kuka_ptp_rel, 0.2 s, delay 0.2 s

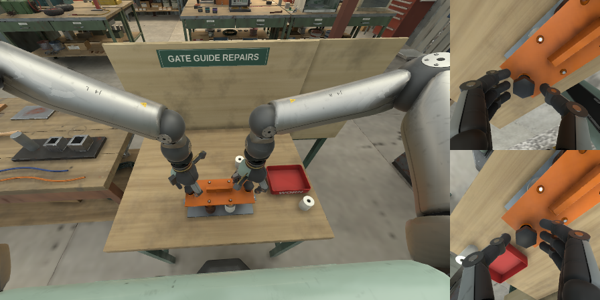R joints 103 29 -112 123 -70 0 131, 414 -112 969, 0 0 -100, 63 78 0, 50, tips 0 -34 145, 23 33 146, 0 33 147, -23 33 147. L joints 115 21 -128 123 -54 5 -130, 418 109 968, 1 1 -100, -72 -70 -2, 50, tips 0 35 145, 23 -32 146, 0 -33 147, -23 -33 147. Torso joints 802. Base. Camera 132 -5 1524, 64 -4 -77, -6 -100 0

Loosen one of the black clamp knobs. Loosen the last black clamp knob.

R: PTP_REL {A1 -0.15, A2 0.06, A3 0.22, A4 -0.11, A5 -0.21, A6 0.07, A7 2.00}
R: GRIP(45.0)
R: SET_thumb({thumb_x 0.0, thumb_y 3.2, thumb_z 0.0})
R: SET_index({index_x 0.0, index_y -2.9, index_z -0.1})
R: SET_middle({middle_x 0.0, middle_y -4.4, middle_z 0.1})
R: SET_ring({ring_x 0.0, ring_y -3.9, ring_z -0.1})
L: GRIP(45.4)
L: SET_thumb({thumb_x 0.0, thumb_y -2.2, thumb_z 0.0})
L: SET_index({index_x 0.0, index_y 2.6, index_z 1.0})
L: SET_middle({middle_x 0.0, middle_y 4.4, middle_z -0.1})
L: SET_ring({ring_x 0.0, ring_y 2.4, ring_z 0.5})
